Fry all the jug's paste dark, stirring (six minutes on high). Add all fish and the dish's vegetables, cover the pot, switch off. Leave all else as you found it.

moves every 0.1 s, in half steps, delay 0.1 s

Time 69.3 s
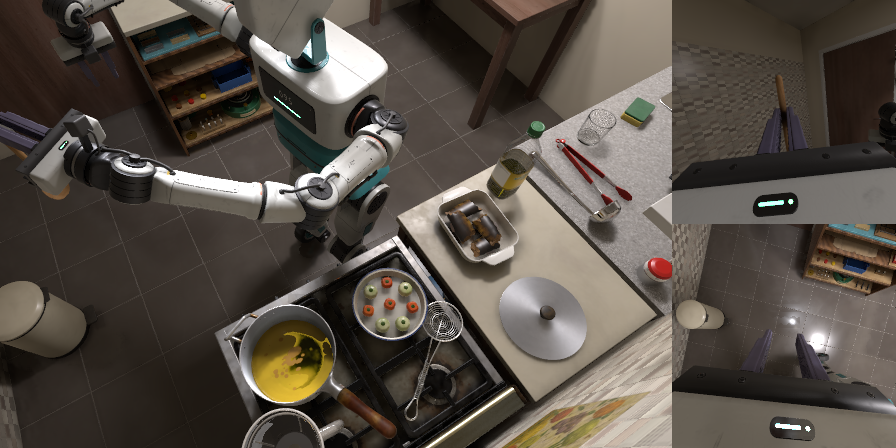C562 R336708482481595525582501557045e378666531 L357623367408483535536500593011e488665352

L501500499 B500500576
R500500497 B500500578
B500500580
B500500580
B500500579
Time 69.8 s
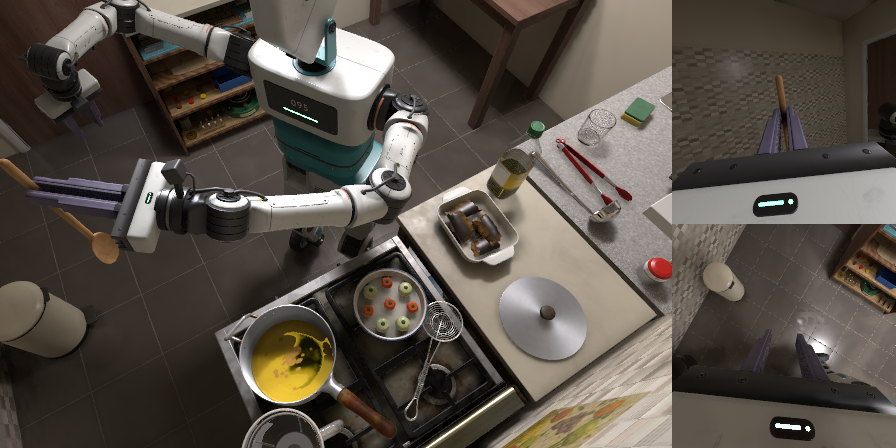C562 R339708430474595518559501581045e364666494 L397623328402483504504500600011e521666354

B500500577
B500500574
B500500570
B500500565
R499500502 B500500559
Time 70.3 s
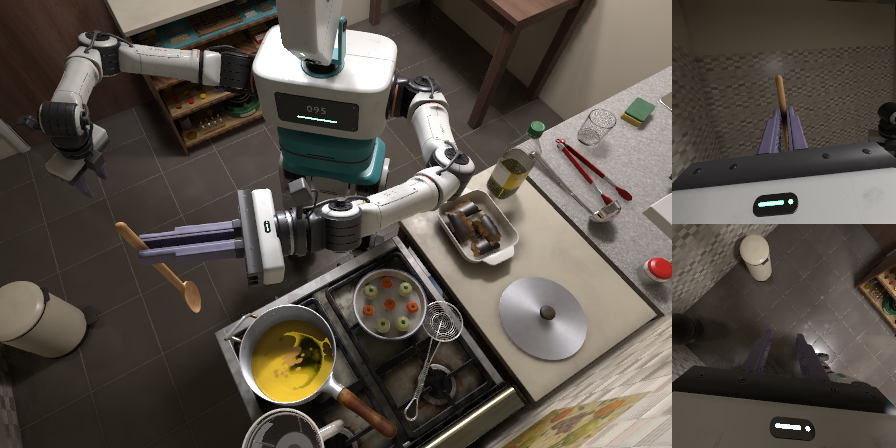C562 R356708387470595510534501594045e361665455 L440623305404483476476500597011e552666366

B500500552
B500500544
B500500536
L496500500 B500500528
R498500502 B500500519
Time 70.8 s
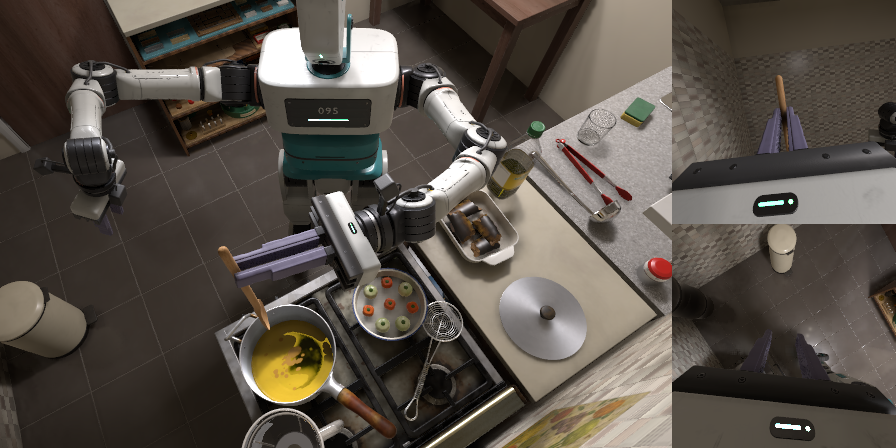C562 R371708364469595504517501599045e365666430 L468623298410483460459500591011e570666379

B500500509
R498500502 L496500502
hold
hold
R500500500
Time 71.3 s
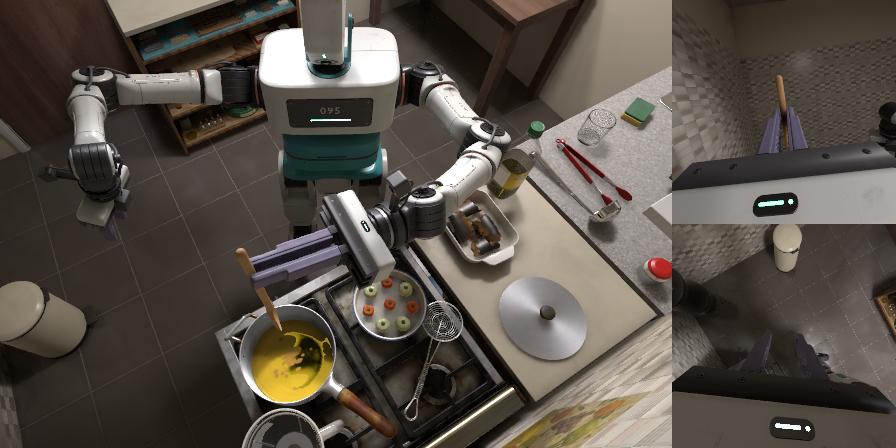C562 R374708362469595503515501599045e366666426 L472623298411483458457500590011e572666381

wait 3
E510500
E535500
E564500
E585500
E585500
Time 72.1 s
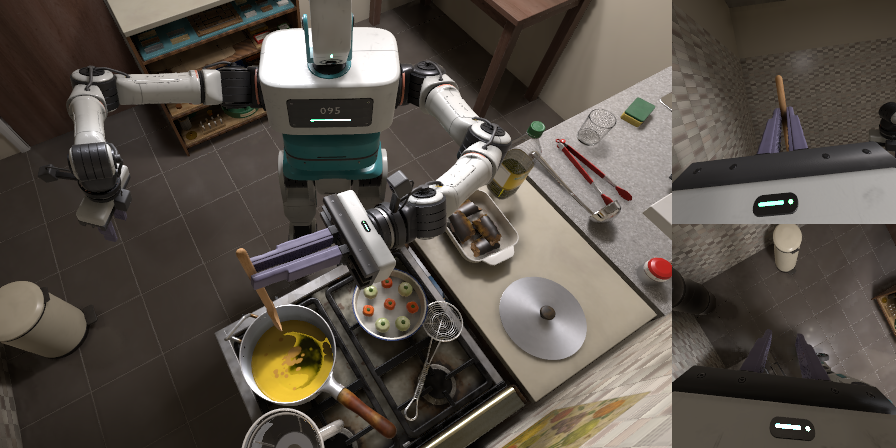C562 R374708362469595503515501599045e366666426 L472623298411483458457500590011e572666381

E564500
hold
hold
hold
hold
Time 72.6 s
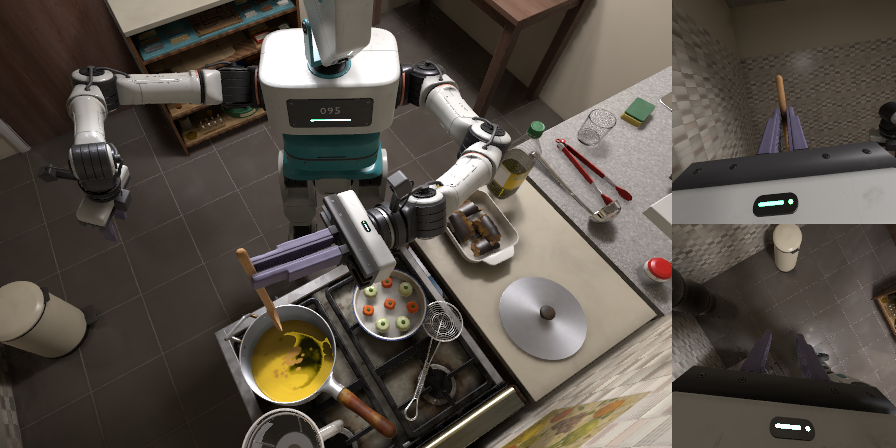C562 R374708362469595503515501599045e366666426 L472623298411483458457500590011e572666381

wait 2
R503502497500500500495 L501502498
R523514490497502492500 L511514489502504494500
R548530478495502485500 L519530480505510489500
R571546468492504477500 L522552479500518496500
R586558464490506472500 L514572482494520509500
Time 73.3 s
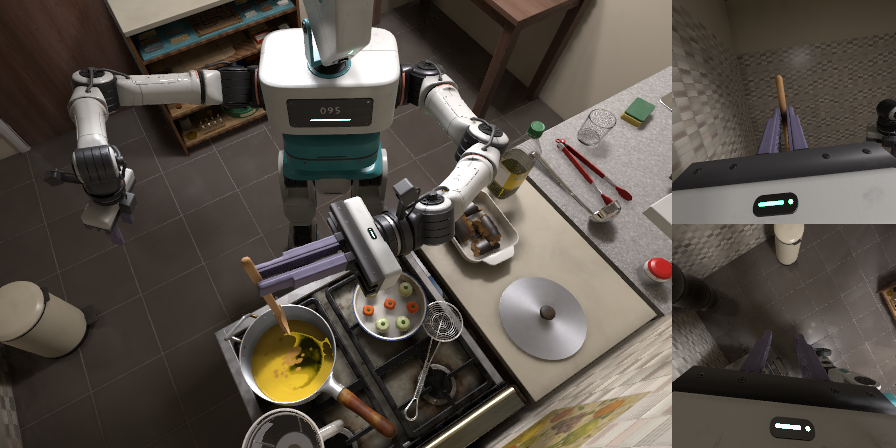C562 R379711360474597502516502599040e367666424 L474626296409487461460500592011e570666381

R588564464489508468500 L501584492490516520500
R587566466486508466500 L486582507488510523500
R583568471486510466500e491522505 L482580517489502521500
R576566477486512466500 L482584518492496514500
R570566481484512465500 L483590515500492504500
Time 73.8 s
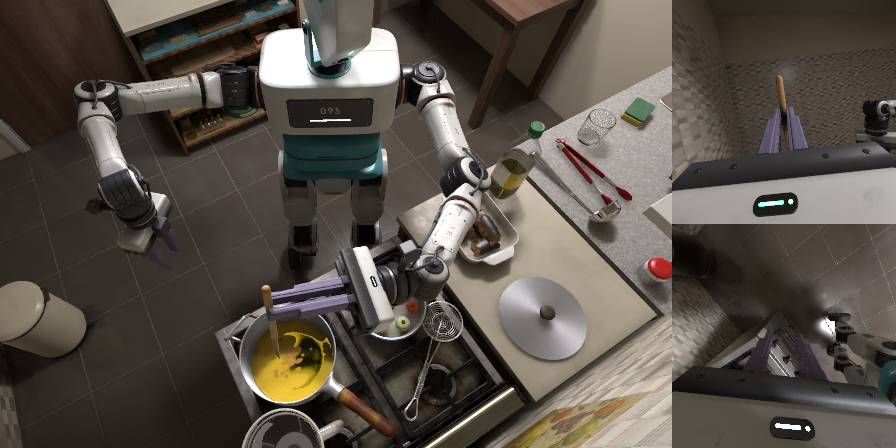C562 R402729350502600492524507597040e366672422 L473648295408471473471503596011e569691376

R564566485484512465500 L484590513507488494500
R557564488484514465500 L489576511510486485500
R553562491483514467500 L493560506511488483500
R550560494483514467500 L497540501508492486500
R545560495482514469500 L500526500506496491500
